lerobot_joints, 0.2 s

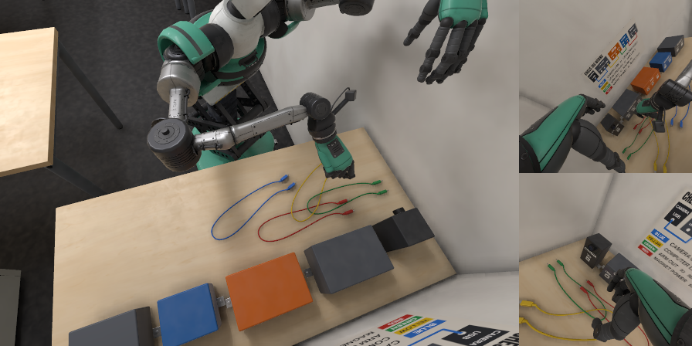R joints 112 50 -83 110 -117 80 -101, 598 -131 922, 6 18 -98, 97 -24 1, 34, tips 16 9 119, 17 73 108, 6 43 75, -10 40 66, -22 39 60. L joints 130 5 -46 46 81 -97 -5, 595 -11 1220, 4 -7 -100, -61 78 -8, 96, tips 15 12 123, 21 -106 124, 4 -106 125, -13 -107 122, -28 -104 102. Torso joints 129. Base. Camera 616 -536 1516, -25 37 -90, 75 66 6
{"right_j1.pos": 111.9, "right_j2.pos": 49.6, "right_j3.pos": -83.2, "right_j4.pos": 110.1, "right_j5.pos": -116.9, "right_j6.pos": 79.9, "right_j7.pos": -101.1, "right_grip.pos": 35, "right_thumb_x.pos": 15.8, "right_thumb_y.pos": 9.0, "right_thumb_z.pos": 119.3, "right_index_x.pos": 16.5, "right_index_y.pos": 72.7, "right_index_z.pos": 107.9, "right_middle_x.pos": 6.2, "right_middle_y.pos": 43.5, "right_middle_z.pos": 74.8, "right_ring_x.pos": -9.9, "right_ring_y.pos": 40.0, "right_ring_z.pos": 65.9, "right_little_x.pos": -21.6, "right_little_y.pos": 38.6, "right_little_z.pos": 59.8, "left_j1.pos": 129.7, "left_j2.pos": 5.3, "left_j3.pos": -46.5, "left_j4.pos": 46.1, "left_j5.pos": 81.0, "left_j6.pos": -97.0, "left_j7.pos": -5.4, "left_grip.pos": 100, "left_thumb_x.pos": 15.1, "left_thumb_y.pos": 12.0, "left_thumb_z.pos": 123.1, "left_index_x.pos": 21.1, "left_index_y.pos": -105.7, "left_index_z.pos": 124.2, "left_middle_x.pos": 4.0, "left_middle_y.pos": -106.2, "left_middle_z.pos": 125.3, "left_ring_x.pos": -12.5, "left_ring_y.pos": -106.9, "left_ring_z.pos": 121.5, "left_little_x.pos": -28.1, "left_little_y.pos": -104.4, "left_little_z.pos": 102.2, "t1.pos": 129.3, "forward.pos": 0.0, "left.pos": 0.0, "turn_left.pos": 0.0}

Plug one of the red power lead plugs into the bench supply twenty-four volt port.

{"right_j1.pos": 106.0, "right_j2.pos": 47.5, "right_j3.pos": -85.6, "right_j4.pos": 103.8, "right_j5.pos": -124.7, "right_j6.pos": 72.7, "right_j7.pos": -95.0, "right_grip.pos": 25, "right_thumb_x.pos": 16.8, "right_thumb_y.pos": 19.0, "right_thumb_z.pos": 106.3, "right_index_x.pos": 17.5, "right_index_y.pos": 67.7, "right_index_z.pos": 107.9, "right_middle_x.pos": 6.2, "right_middle_y.pos": 43.5, "right_middle_z.pos": 74.7, "right_ring_x.pos": -9.5, "right_ring_y.pos": 40.3, "right_ring_z.pos": 65.6, "right_little_x.pos": -21.3, "right_little_y.pos": 38.6, "right_little_z.pos": 59.7, "left_j1.pos": 129.7, "left_j2.pos": 5.3, "left_j3.pos": -46.5, "left_j4.pos": 46.1, "left_j5.pos": 81.0, "left_j6.pos": -97.1, "left_j7.pos": -5.4, "left_grip.pos": 100, "left_thumb_x.pos": 15.1, "left_thumb_y.pos": 12.0, "left_thumb_z.pos": 123.1, "left_index_x.pos": 21.1, "left_index_y.pos": -105.7, "left_index_z.pos": 124.2, "left_middle_x.pos": 4.0, "left_middle_y.pos": -106.2, "left_middle_z.pos": 125.3, "left_ring_x.pos": -12.5, "left_ring_y.pos": -106.9, "left_ring_z.pos": 121.5, "left_little_x.pos": -28.1, "left_little_y.pos": -104.4, "left_little_z.pos": 102.2, "t1.pos": 129.3, "forward.pos": -0.3, "left.pos": -0.2, "turn_left.pos": 0.0}
